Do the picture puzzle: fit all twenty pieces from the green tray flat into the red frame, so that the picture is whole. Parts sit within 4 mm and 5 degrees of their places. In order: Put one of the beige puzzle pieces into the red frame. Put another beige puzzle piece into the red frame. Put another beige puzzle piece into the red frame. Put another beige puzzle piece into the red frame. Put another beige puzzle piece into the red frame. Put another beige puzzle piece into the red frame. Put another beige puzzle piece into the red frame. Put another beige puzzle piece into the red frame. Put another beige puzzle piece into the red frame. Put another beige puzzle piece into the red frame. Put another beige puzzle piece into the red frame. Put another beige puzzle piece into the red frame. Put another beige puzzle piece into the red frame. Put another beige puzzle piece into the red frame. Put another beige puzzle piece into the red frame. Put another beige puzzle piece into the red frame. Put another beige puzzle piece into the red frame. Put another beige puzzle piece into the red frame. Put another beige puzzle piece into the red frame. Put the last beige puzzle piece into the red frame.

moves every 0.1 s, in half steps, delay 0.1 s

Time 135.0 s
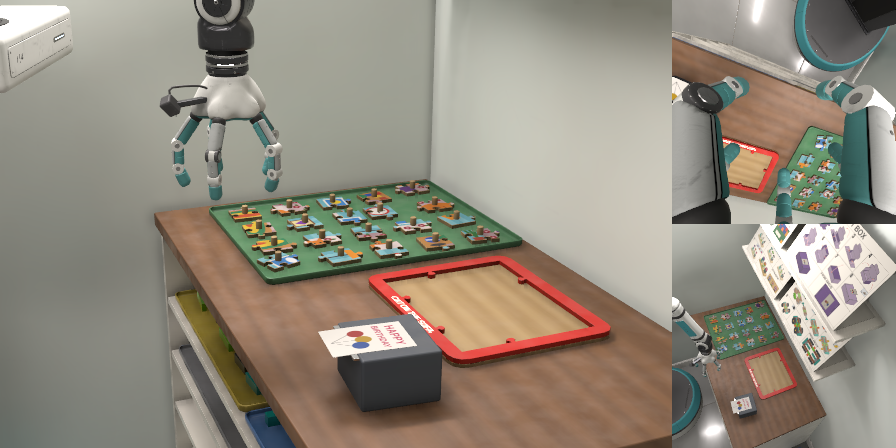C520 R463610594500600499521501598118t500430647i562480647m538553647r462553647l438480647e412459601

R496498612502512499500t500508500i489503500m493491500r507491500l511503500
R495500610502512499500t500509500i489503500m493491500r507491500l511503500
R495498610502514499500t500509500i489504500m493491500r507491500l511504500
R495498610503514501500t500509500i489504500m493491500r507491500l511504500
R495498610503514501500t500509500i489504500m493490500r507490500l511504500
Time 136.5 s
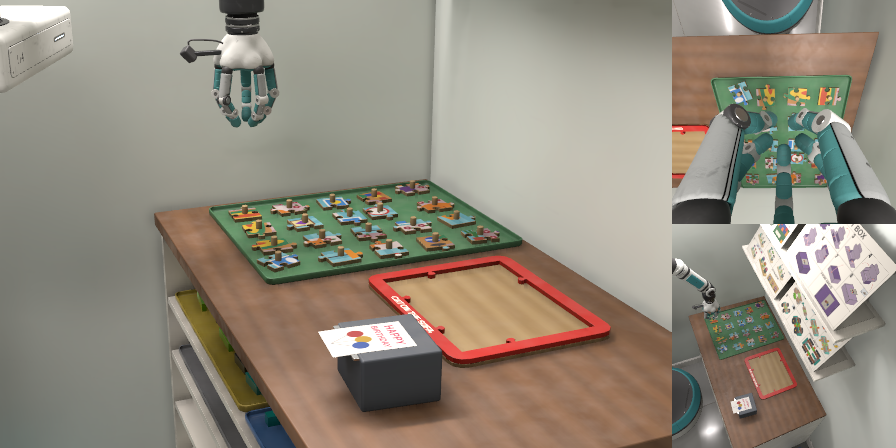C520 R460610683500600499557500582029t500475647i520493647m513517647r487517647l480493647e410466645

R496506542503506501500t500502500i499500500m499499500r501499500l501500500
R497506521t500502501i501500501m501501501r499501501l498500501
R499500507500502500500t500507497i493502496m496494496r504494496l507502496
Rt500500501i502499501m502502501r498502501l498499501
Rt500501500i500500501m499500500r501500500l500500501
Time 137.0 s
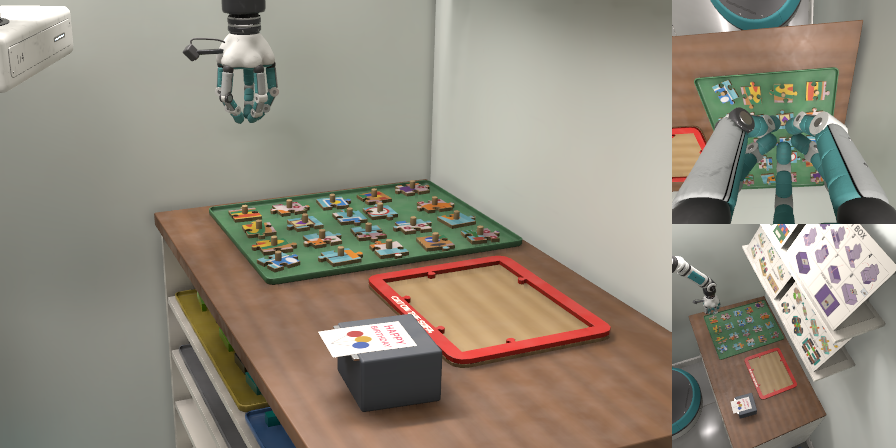C520 R460612691500600499560501580015t500481645i513495644m508511644r492511644l486495644e411469650

Rt500505498i494502497m496495497r504495497l506502497
R498502496t500500501i502500501m501502501r499502501l498500501
R498510496t500499501i505499502m503504502r497504502l496499502e501512502
R497522499i507498503e500526500
R497532499e498536501
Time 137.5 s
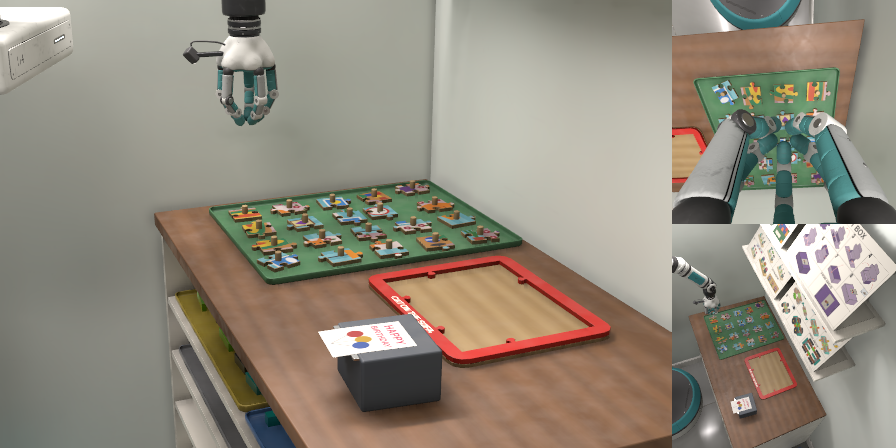C520 R460614691500600500560500580020t500481646i517495646m510514645r490514645l484495646e411470650

R497540499e501542502
R498550496e504548504
R498550496e504548504
R499542498e501544502
R497538499e500542500
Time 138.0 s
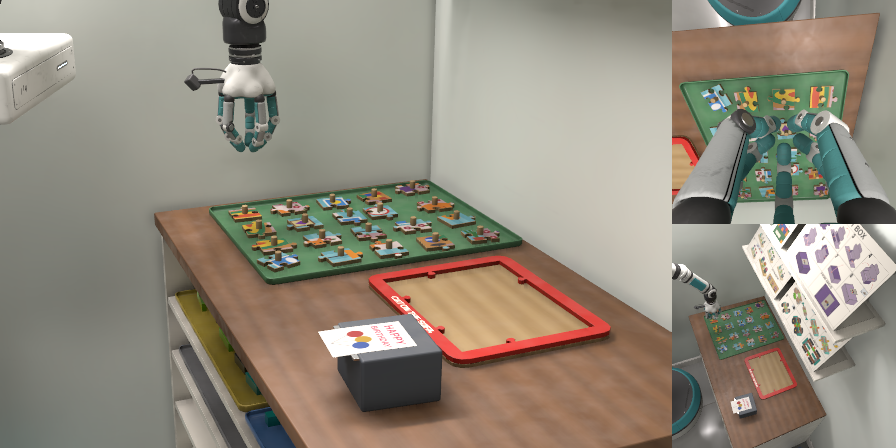C520 R460626691500600499560501580023t500480646i519494646m511516646r489516646l482494647e412482651

R497540499e500542500
R497538499e500542500
R499538498e500542500
R498538496e500542500
R498540496e500542500
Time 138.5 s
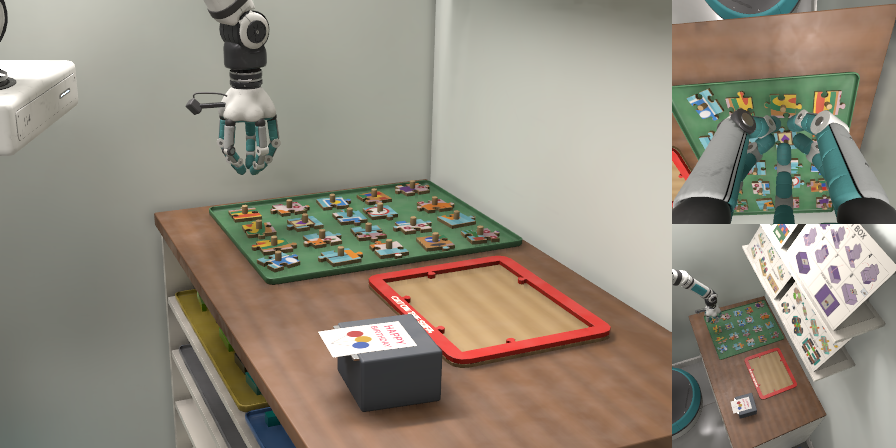C520 R460637691500600500560500580023t500480646i519494646m511516646r489516646l482494647e411493651

R497540499e500544500
R497542499e501546502
R499542498e501544502
R499540498e501542502
R499536498e500540500
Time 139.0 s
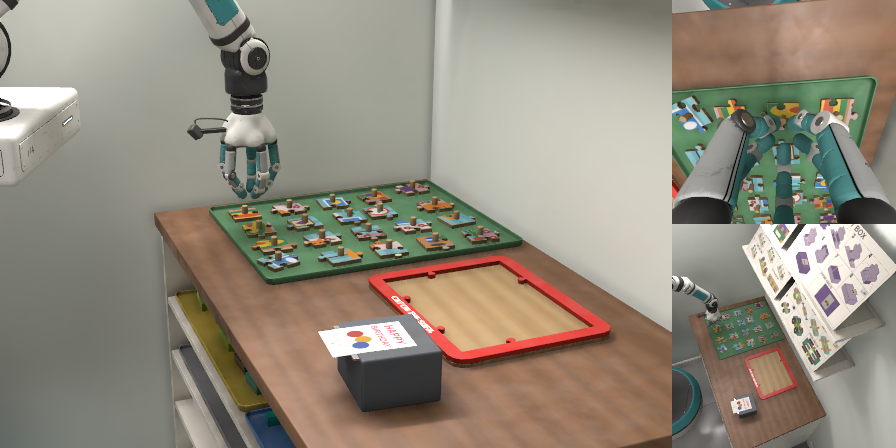C520 R460649691500600500560500580023t500480646i519494646m511516646r489516646l482494647e411504651

R497536499e500540500
R497534499e497540499
R497528499e494536496
R499516498e496524497
hold
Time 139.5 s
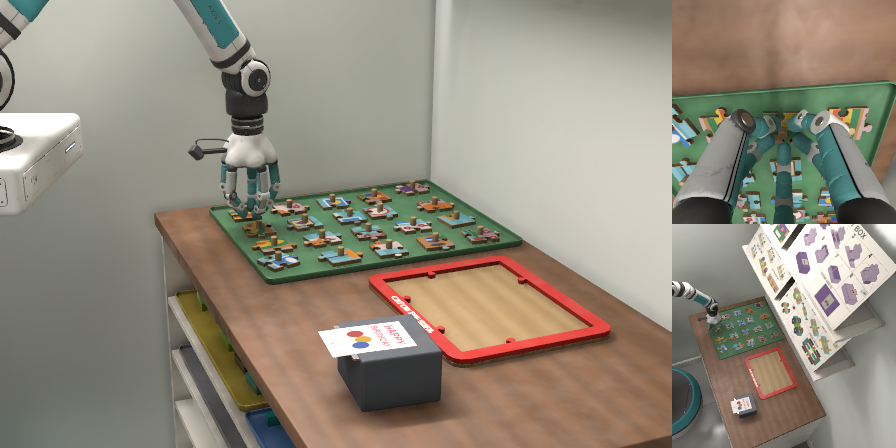C520 R460658691500600500560500580023t500480646i519494646m511516646r489516646l482494647e411515650

hold
hold
hold
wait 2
R499488498
R499472498
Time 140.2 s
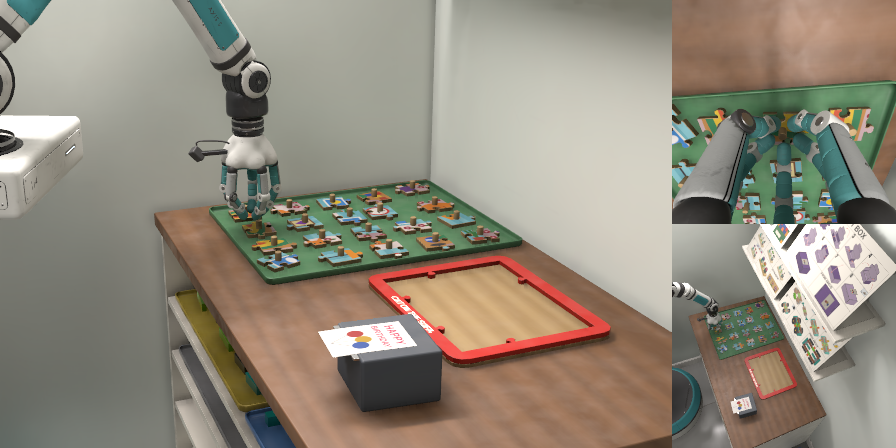C520 R460658691500600500560500580023t500480646i519494646m511516646r489516646l482494647e411516650

R502450499
R510434502
R523422506
R539422512
R555446517
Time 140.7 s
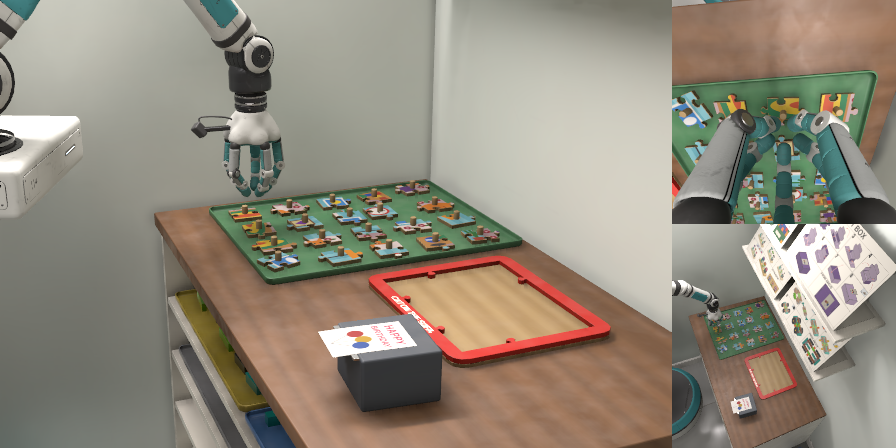C520 R462645692500600500560500580023t500480646i519494646m511516646r489516646l482494647e406510646

R563476518
R550496515
R532498511
R513498504
hold
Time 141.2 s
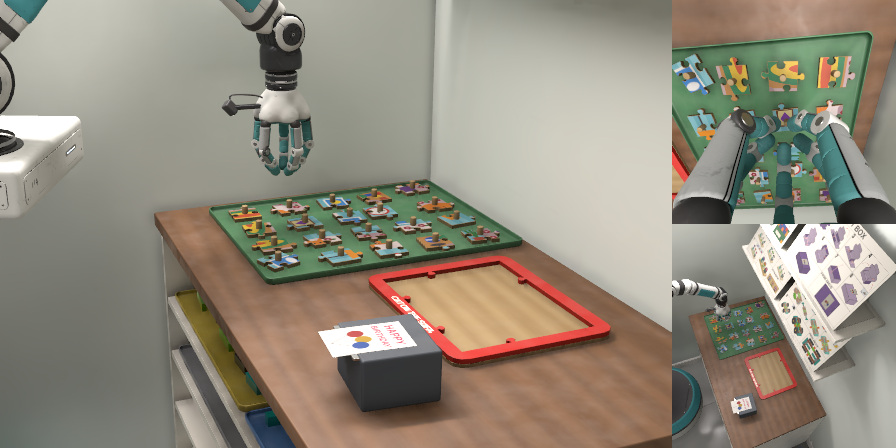C520 R476638696499600499560501580023t500480646i519494646m511516646r489516646l482494647e411514647

hold
hold
R491498496
R481498494
R462500492
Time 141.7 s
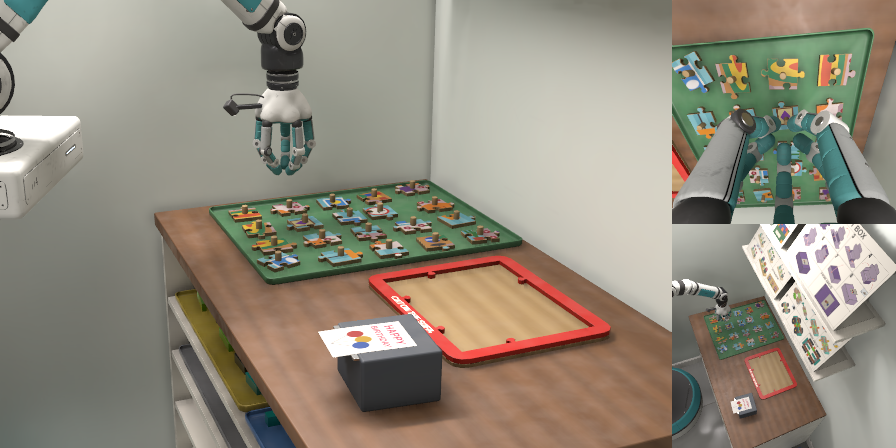C520 R475638696500600500560501580023t500480646i519494646m511516646r489516646l482494647e411514647

R445502487
R439522486
R446550487502502499500
R462570490
R477574494
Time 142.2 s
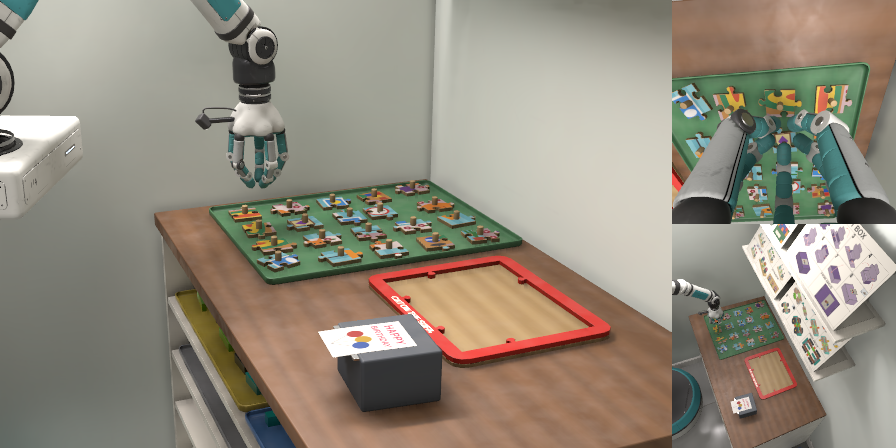C520 R462645693500600500560500580023t500480646i519494646m511516646r489516646l482494647e406510646

R487562497
R494544496
R496522497500500500500
hold
hold
